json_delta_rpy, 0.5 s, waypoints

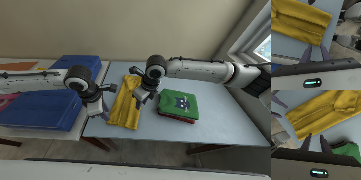R 405 -13 885, 5 14 -99, 75 -66 -6, 38. L 343 162 877, 3 -6 -100, -94 -33 -1, 38. Base. Head 3 50. Camera 147 4 1315, 64 3 -76, 5 -100 0

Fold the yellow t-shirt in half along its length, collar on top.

{"right": {"position": {"x": -96.4, "y": 34.8, "z": -32.6}, "rotation": {"roll": -4.3, "pitch": -5.1, "yaw": 34.3}}, "left": {"position": {"x": -14.9, "y": -1.9, "z": -24.6}, "rotation": {"roll": -3.0, "pitch": -3.7, "yaw": -27.0}}, "head": {"pan": 0.0, "tilt": -0.1}}
